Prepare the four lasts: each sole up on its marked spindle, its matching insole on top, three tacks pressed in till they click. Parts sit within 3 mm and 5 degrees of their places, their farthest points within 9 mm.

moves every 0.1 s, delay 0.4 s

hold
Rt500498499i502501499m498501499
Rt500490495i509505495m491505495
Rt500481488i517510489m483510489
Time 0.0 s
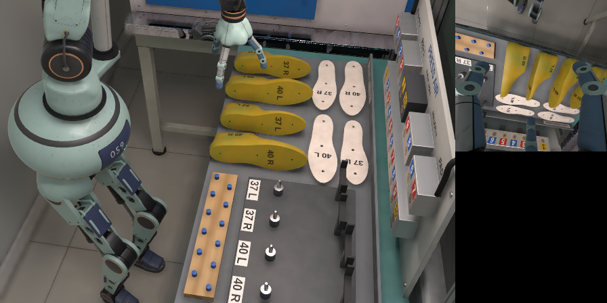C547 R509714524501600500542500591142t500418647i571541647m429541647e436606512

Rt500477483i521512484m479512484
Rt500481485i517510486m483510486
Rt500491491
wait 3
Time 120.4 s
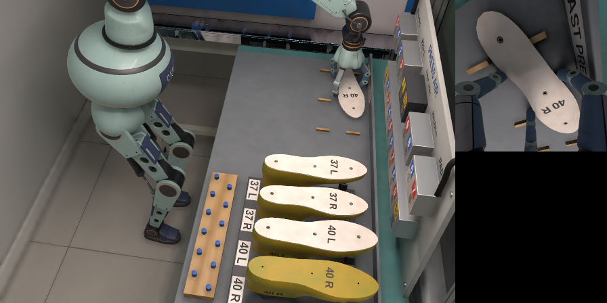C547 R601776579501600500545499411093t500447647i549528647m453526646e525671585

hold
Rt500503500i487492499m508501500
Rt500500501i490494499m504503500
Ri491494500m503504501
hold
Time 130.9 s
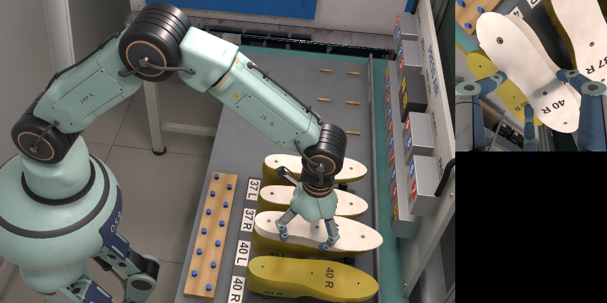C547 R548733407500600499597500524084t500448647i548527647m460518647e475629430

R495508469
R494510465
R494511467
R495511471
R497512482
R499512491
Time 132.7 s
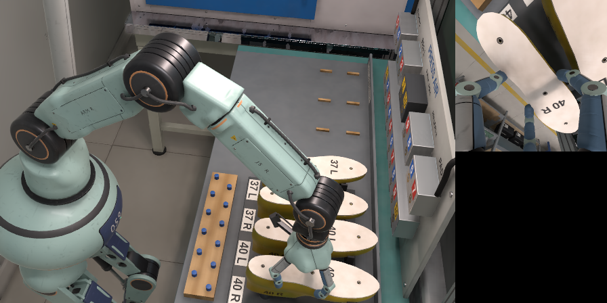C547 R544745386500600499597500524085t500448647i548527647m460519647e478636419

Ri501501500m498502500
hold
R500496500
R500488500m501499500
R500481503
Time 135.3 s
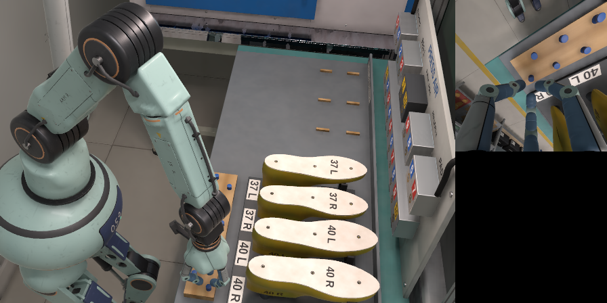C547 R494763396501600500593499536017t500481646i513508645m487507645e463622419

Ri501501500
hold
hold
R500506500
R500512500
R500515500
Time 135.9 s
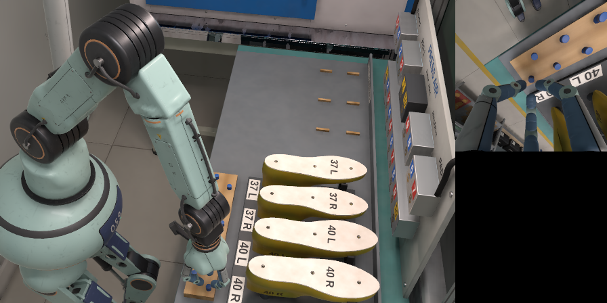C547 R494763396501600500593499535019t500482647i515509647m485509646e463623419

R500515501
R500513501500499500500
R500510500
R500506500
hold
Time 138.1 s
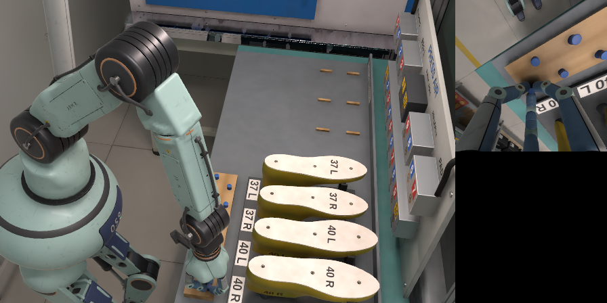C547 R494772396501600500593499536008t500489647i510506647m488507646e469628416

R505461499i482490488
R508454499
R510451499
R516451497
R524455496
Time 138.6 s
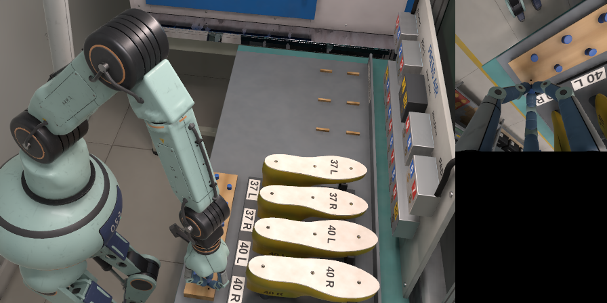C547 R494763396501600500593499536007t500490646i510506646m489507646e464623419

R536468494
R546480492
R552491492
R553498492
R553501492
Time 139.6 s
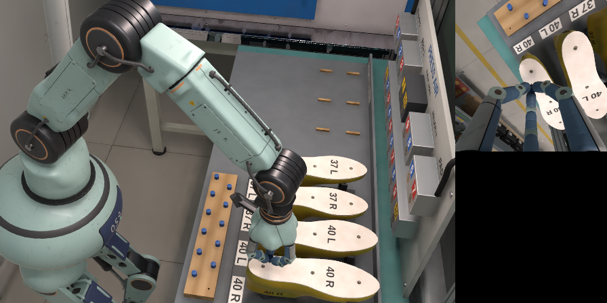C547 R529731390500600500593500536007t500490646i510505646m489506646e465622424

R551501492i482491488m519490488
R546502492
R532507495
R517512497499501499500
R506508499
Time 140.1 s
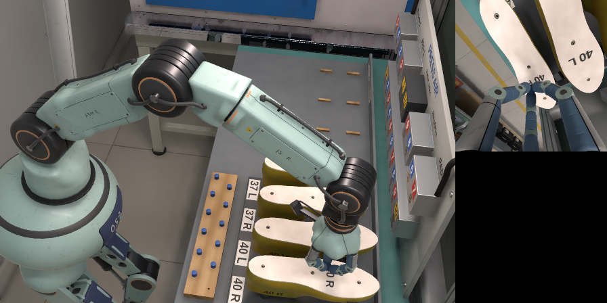C547 R558731385500600500593500536007t500490646i510505646m489506646e483642419

hold
hold
R500500499i481492489
hold
hold
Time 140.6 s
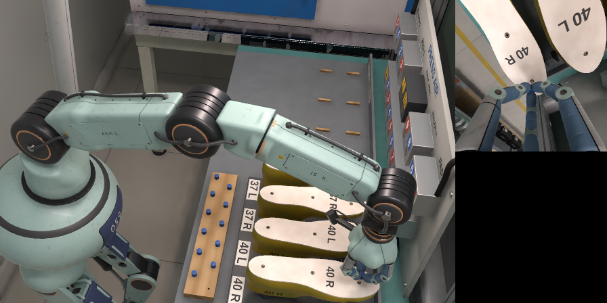C547 R572735383500600499594501535006t500490646i510505646m489507646e493661416

hold
R501502500
R501505500
R500506500
R500506500
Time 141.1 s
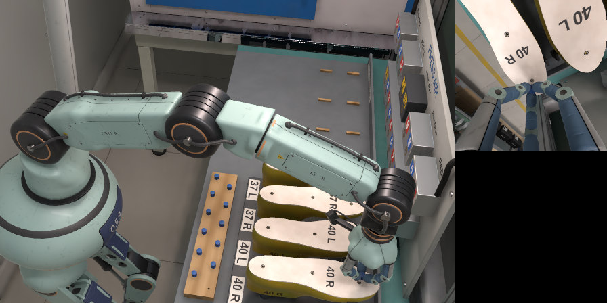C547 R572735383500600499594500535007t500490646i509506646m489507646e492661416

R500507500501500499500
R500507500
R500504500500500500500
hold
hold
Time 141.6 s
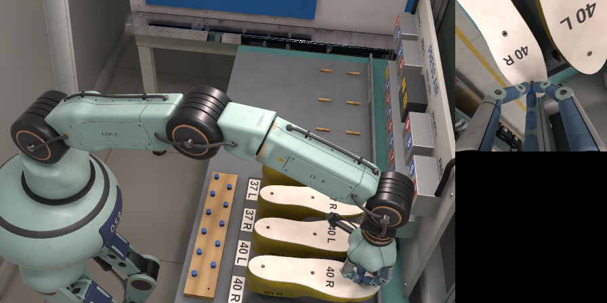C547 R573738383501600499594500535007t500490646i509506646m489507646e493662416

R500501500
hold
R500504500
R500507500
R500508500
R501506500
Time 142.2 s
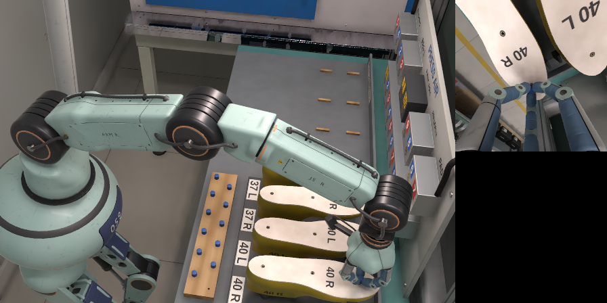C547 R572739383501600500594499535007t500490646i510506646m489507646e493662416

R501505500
hold
R501504499
hold
Rt500510495i485494492m514492492
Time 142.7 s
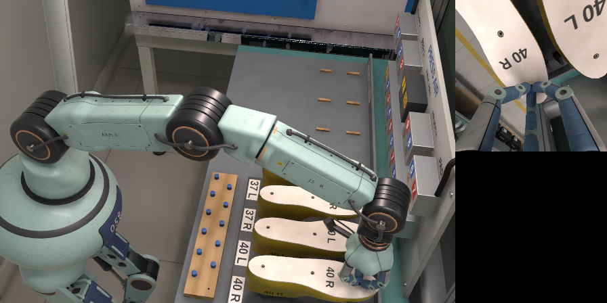C547 R572742383501600500594499535006t500490646i510506646m489507646e493663416

R501502500t500503499i495498498m505497498
R500500500t500499500i501500500m499500500
Rt500497500i503502500m497502500
Rt500496500i503502500m497502500
hold
Rt500498500m499501500
Ri501501500m501500500
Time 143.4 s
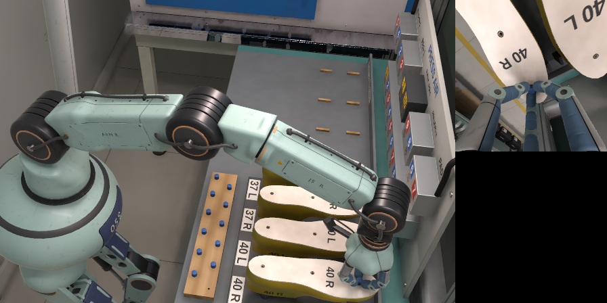C547 R572741383501600500594499535010t500488646i511506647m488507646e493662416

R500498500
R499490500
R496483501t500498500i501501500m499500500
R484484504500500501500
R469490507
R456495511t500499500i501500500
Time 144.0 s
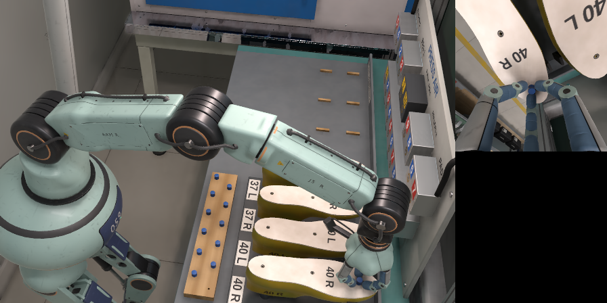C547 R572741383501600500594499535016t500485646i514508646m486509646e493662416

R449498513
R447499513
R447500513
R446500513
R447500513
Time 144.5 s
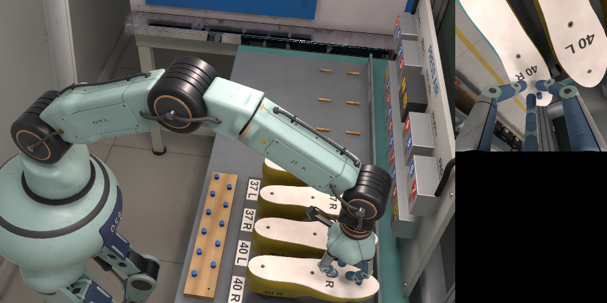C547 R563735385500600499594500535018t500483646i515509646m485509646e484644419

R447500513500500501500
R447500513
R448500513
R448502513
R450510512
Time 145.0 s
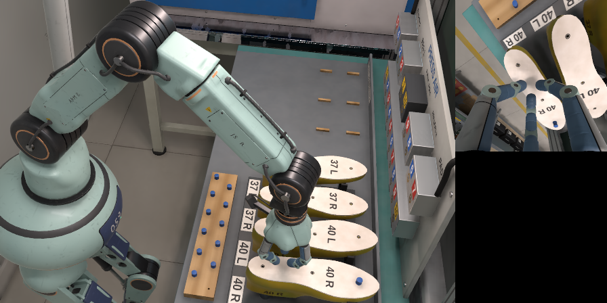C547 R531735393501600499594499535019t500483646i515509646m485509646e467623425

R452520512
R461532510
R471541507
R478546505
R482547504
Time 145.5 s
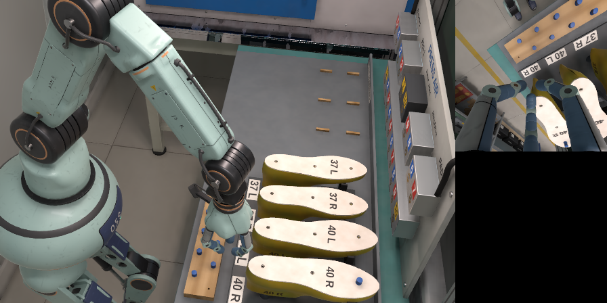C547 R503737401501600499594499535019t500483646i515509646m485509646e450612430

R488541503
R494533502
R498524501
R500517500
R500509500
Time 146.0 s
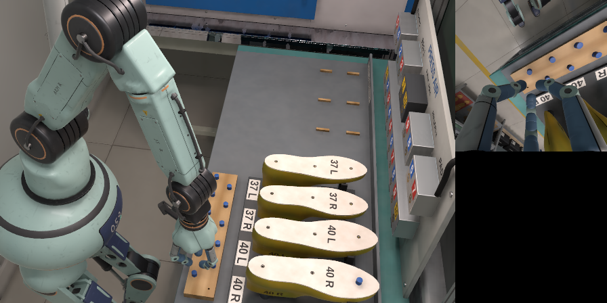C547 R487759404500600500593500535019t500483646i515509646m485509646e458617425

hold
R500500500
hold
hold
Rt500504500i496498500m503498500
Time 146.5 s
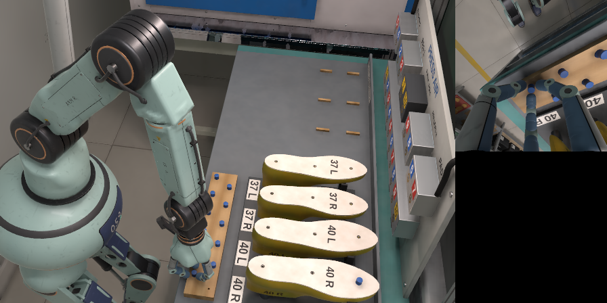C547 R486772405500600500594500535019t500483646i515509646m485509646e467626419

hold
Rt500504500i496498500m503498500
Rt500504500i496498500m504498500
Rt500504500i496497500
Rt500501500i498499499m501499500
Rt500503498i494497496m505497497
Rt500506496i491495494m508495495
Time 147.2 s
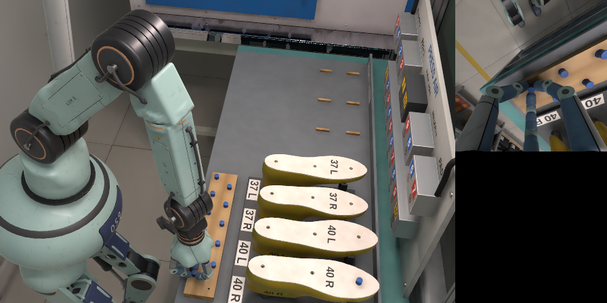C547 R486772405500600500594500535012t500486646i512507647m488507646e467626419

Ri492495495
Ri493496496m507496496
hold
hold
R500490500t500509496i488493493m512494493
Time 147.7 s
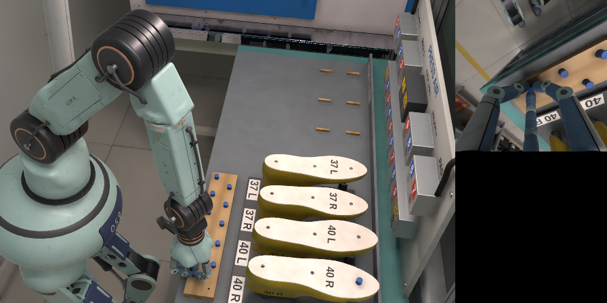C547 R486772405500600500594500535008t500488646i510506646m489506646e467626419

R501480500t500513493i483490489m517491489
R504471499m517490489
R508465498t500513493i483490489
R512458497
R514454496
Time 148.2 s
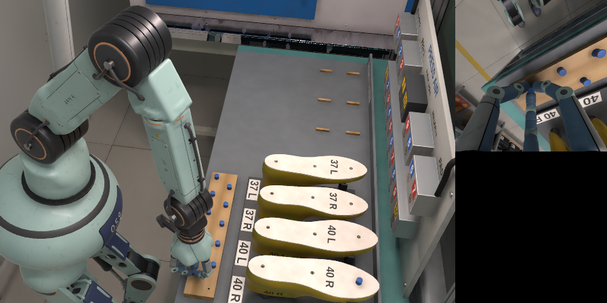C547 R486769405500600500594500535008t500488646i510506646m489506646e466624420

R518454495
R524457494
R532465492
R541474491
R547485489
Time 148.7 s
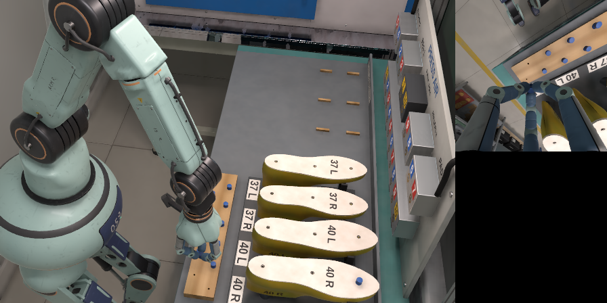C547 R491747403500600499594500535007t500489646i510505646m490506646e452613429

R549494488
R550499488
R551501488
R550501488
R550501488
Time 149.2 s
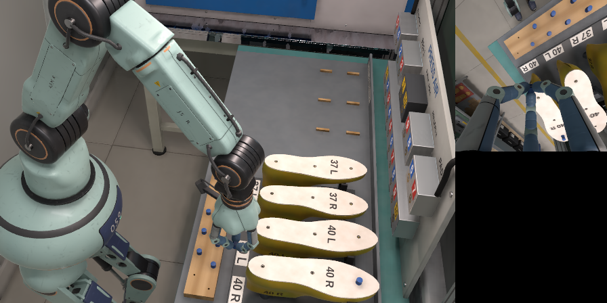C547 R511731398500600499594500535007t500489646i510505646m490506646e452612430

R547501489
R541502490
R528508493
R514513497
R505509499
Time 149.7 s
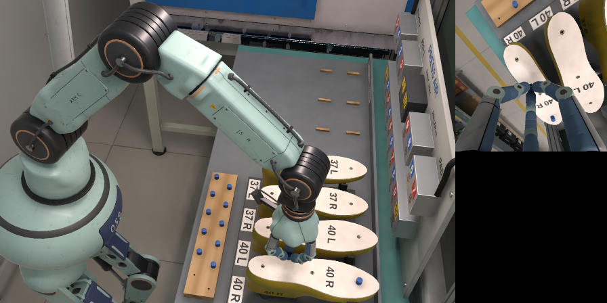C547 R539731392499600500594501535007t500489646i510505646m490506646e469625424

hold
R500500500500500499500
hold
hold
R499502500
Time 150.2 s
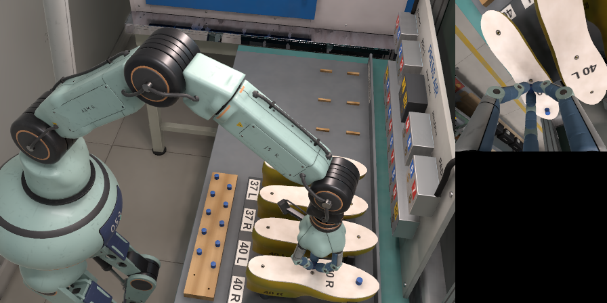C547 R549735389500600499594500535007t500489646i510505646m490506646e478635421

R500505500
R500506500
R500506500
R500506500
R500507500i483491489
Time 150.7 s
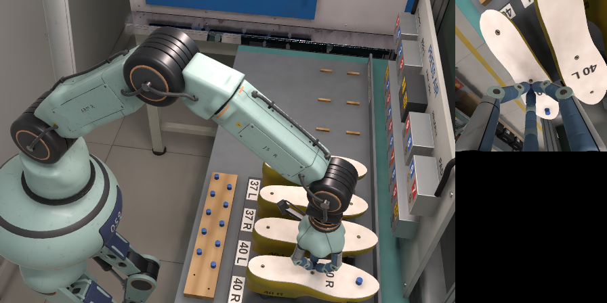C547 R549736389501600499594500535007t500489646i510505646m490506646e478635421

R500505500
hold
hold
hold
R500503500
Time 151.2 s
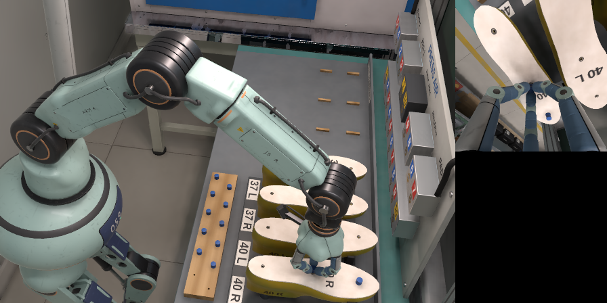C547 R549739389501600499594500535007t500489646i510505646m489506646e479636421

R500507500
R500508500
R500506500
hold
R500504500
hold
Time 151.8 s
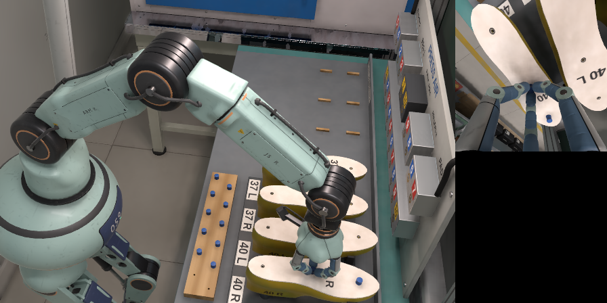C547 R549741389501600499594500535007t500489646i510505646m489506646e479637420

hold
R500502500t500507497i491496495m509495495
R500500500t500499500i499500500m501500500
R500500500t500498500i502501500m498501500
Rt500496500i503501500m497501500
hold
Rm499501500
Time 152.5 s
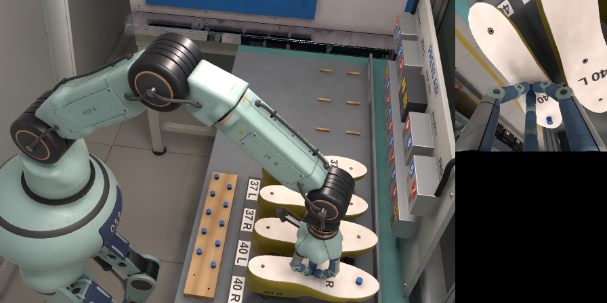C547 R549742389501600499594500535008t500488646i510506646m489506646e480637420

Ri502501500m499501500
R500498500t500499500i502502500
R500491500m499501501
R497484501t500498501
R486485505
R473489510i501500501m499501500
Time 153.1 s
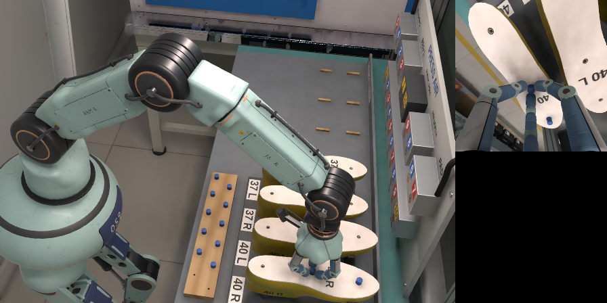C547 R549742389501600499594500535015t500484646i513507646m486507646e480637420

R462494515
R455498518
R453500519
R452500519
R451500519
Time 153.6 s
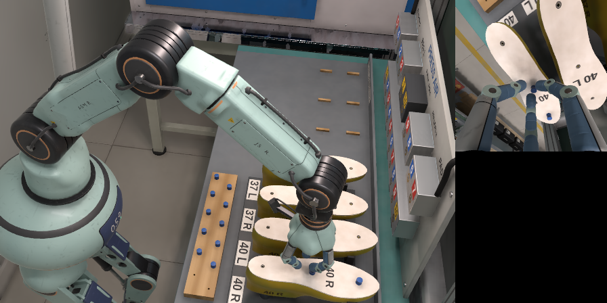C547 R543736391501600499594499535019t500482647i515509646m485509647e474630423

R453502519
R456511518
R460522516
R470535512
R481543508
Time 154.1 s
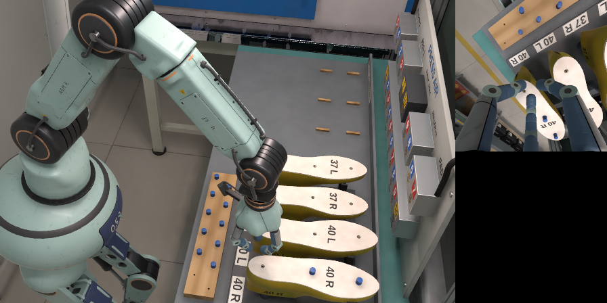C547 R518735402501600499594499535020t500482647i516509647m484509647e458616430

R488546505
R491545504
R494539503
R498531501
R500522500
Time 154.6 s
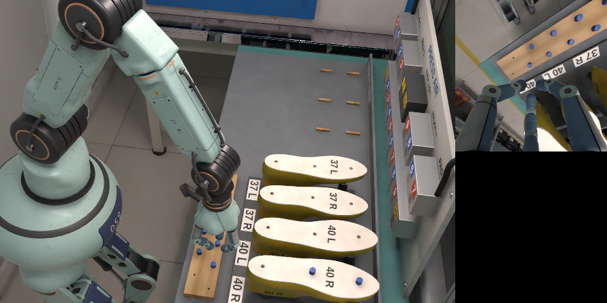C547 R499750410501600499594499535020t500482647i516509647m484509647e456615430

R500516500
R500508500
R500502500
hold
hold
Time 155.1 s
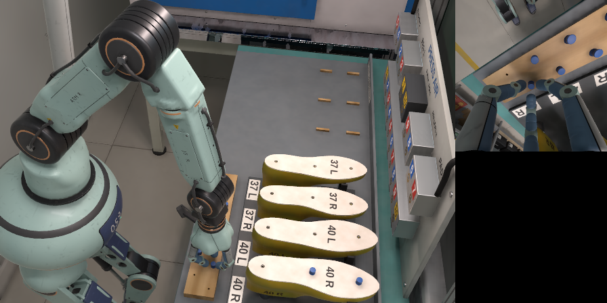C547 R497769411500600500594500535020t500482647i516509647m484509647e470626425

hold
Rt500505500i495497500m504497500
hold
Rt500506500i495497500m504497500
Rt500505500i494497500m505498500
Rt500502499i498499499m501500499
Rt500503498i494497497m505497497
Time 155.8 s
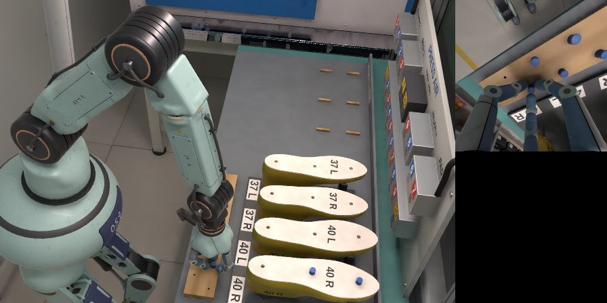C547 R497772411501600500594500535016t500485647i514508647m486508647e471627424

Rt500507496i490494493m509495494
Ri491495494
Rt500506497
Ri492496496
Rm508496496
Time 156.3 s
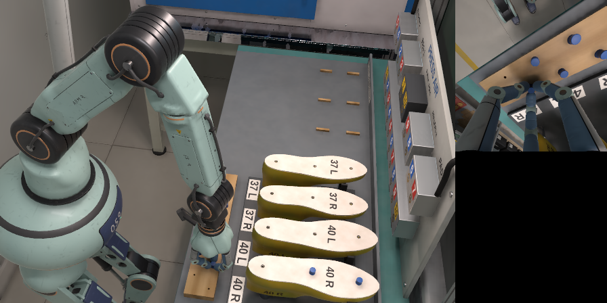C547 R497771411501600500594500535009t500488647i510506647m488506647e471627424

hold
hold
R500490500t500509495i487493492m513493493
R501479500t500514493i481490488m518490489
R502468499t500514492
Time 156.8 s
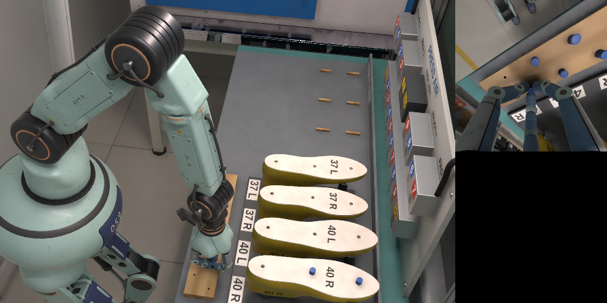C547 R497772411501600500594500535008t500489646i510506647m489506646e471627424

R504461497
R507454496t500513493m518489488
R509450495
R512450492
R519454488
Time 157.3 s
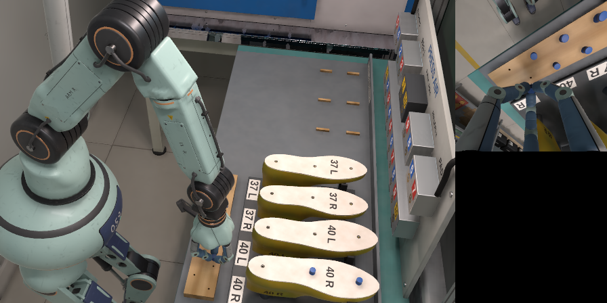C547 R497761410501600500594499535007t500490646i510505646m489506646e465621427

R529468481
R538482475
R541493473
R538500474
R526508483500500499500
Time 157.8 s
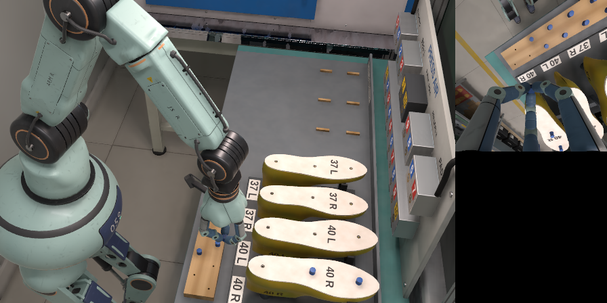C547 R505735406501600499594499535007t500490646i509505646m489506646e449611433

R514513492
R506510498
hold
hold
hold
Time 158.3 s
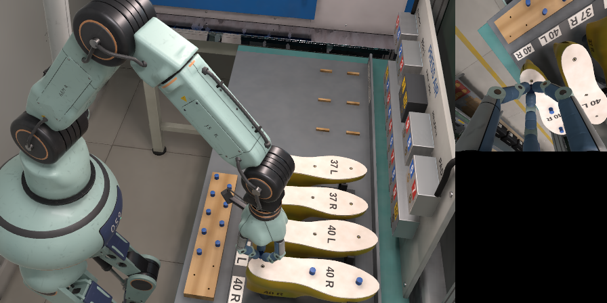C547 R522734394500600500594500535007t500490646i509505646m489506646e460618426

hold
R500502500
R500505500i481491488m519490488
R500506500
R500506500
R500507500
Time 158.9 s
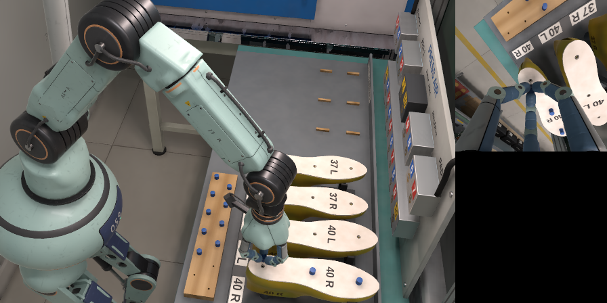C547 R523735393501600500594499535007t500490646i509505646m489506646e462620425

R500507500
R500504501
hold
R500500500
hold
